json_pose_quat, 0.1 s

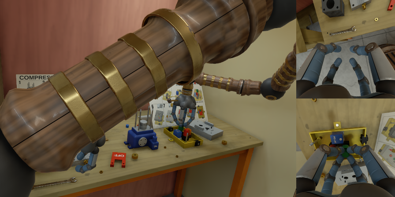R 668 -391 90, 0 0 -100, 46 -89 -1, 18, tips 0 -18 178, 19 0 178, 0 19 177, -19 -1 178. L 531 346 164, 40 9 -91, 27 -96 2, 43, tips 0 31 178, 31 0 179, 0 -31 179, -31 0 179. Camera -85 634 601, 69 -66 -29, -66 -74 11
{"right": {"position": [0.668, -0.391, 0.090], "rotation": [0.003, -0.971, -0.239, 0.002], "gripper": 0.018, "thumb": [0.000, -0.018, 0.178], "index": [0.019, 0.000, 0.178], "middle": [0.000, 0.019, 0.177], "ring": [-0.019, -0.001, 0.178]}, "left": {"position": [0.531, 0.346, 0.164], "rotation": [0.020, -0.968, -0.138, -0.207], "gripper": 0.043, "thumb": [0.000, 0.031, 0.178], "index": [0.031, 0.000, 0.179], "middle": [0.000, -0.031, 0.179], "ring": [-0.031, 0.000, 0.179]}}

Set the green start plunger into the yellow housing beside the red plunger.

{"right": {"position": [0.667, -0.391, 0.084], "rotation": [0.003, -0.971, -0.239, 0.001], "gripper": 0.004, "thumb": [0.000, -0.008, 0.172], "index": [0.002, -0.001, 0.169], "middle": [0.000, 0.005, 0.169], "ring": [-0.003, 0.000, 0.169]}, "left": {"thumb": [0.000, 0.031, 0.179], "index": [0.032, 0.000, 0.179], "middle": [0.000, -0.032, 0.179]}}
